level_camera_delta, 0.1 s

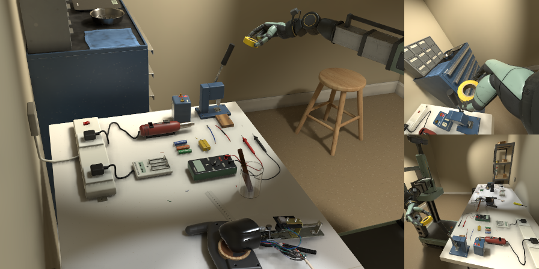R 225 655 1653, -81 51 -29, -32 3 95, 37, tips 15 11 124, 15 82 125, 6 44 63, -10 42 56. Camera 941, 2 55 83, 100 -5 0

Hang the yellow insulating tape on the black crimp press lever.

R495498498500500500485t501523497i502478497m500500500r500499500
